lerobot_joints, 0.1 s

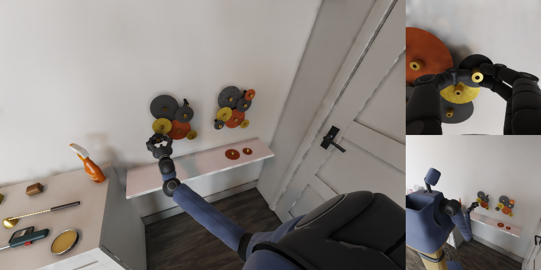R joints 11 11 -26 107 35 -27 -90, 916 -177 276, 99 -14 -2, 14 99 1, 13, tips 0 -14 157, 15 21 160, -15 21 160. Torso joints 936. Base. Head -30 38. Camera 131 -48 885, 69 -39 -61, -50 -87 0
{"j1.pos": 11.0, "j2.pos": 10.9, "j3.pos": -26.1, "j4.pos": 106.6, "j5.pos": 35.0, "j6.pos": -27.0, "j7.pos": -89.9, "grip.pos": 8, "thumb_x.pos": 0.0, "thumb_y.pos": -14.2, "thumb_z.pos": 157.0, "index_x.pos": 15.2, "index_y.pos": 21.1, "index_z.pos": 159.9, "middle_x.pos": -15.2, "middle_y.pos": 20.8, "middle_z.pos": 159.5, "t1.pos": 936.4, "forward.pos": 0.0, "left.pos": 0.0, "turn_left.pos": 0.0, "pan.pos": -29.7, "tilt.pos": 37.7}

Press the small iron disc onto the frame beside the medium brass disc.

{"j1.pos": 11.5, "j2.pos": 10.8, "j3.pos": -26.0, "j4.pos": 106.0, "j5.pos": 34.7, "j6.pos": -27.0, "j7.pos": -89.6, "grip.pos": 0, "thumb_x.pos": 0.0, "thumb_y.pos": -6.6, "thumb_z.pos": 152.9, "index_x.pos": 15.2, "index_y.pos": 13.0, "index_z.pos": 156.4, "middle_x.pos": -15.2, "middle_y.pos": 14.7, "middle_z.pos": 157.0, "t1.pos": 936.4, "forward.pos": 0.2, "left.pos": 0.0, "turn_left.pos": 0.0, "pan.pos": -29.7, "tilt.pos": 37.7}
